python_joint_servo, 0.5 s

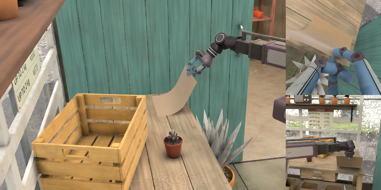R joints -4 60 72 42 -69 22, 700 196 169, 32 64 -70, 90 -44 0, 13, tips 0 28 100, 8 2 145, -6 2 144. Torso joints 660. Camera -646 1299 844, 78 -46 -41, -53 -84 -6
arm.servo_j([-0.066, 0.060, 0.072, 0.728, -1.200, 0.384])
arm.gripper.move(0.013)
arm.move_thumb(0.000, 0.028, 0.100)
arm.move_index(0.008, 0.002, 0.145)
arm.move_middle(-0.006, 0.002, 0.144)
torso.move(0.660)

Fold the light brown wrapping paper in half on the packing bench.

arm.servo_j([-0.070, 0.061, 0.072, 0.715, -1.203, 0.392])
arm.gripper.move(0.000)
arm.move_thumb(0.000, 0.028, 0.102)
arm.move_index(0.002, 0.001, 0.142)
arm.move_middle(-0.001, 0.001, 0.142)
torso.move(0.673)
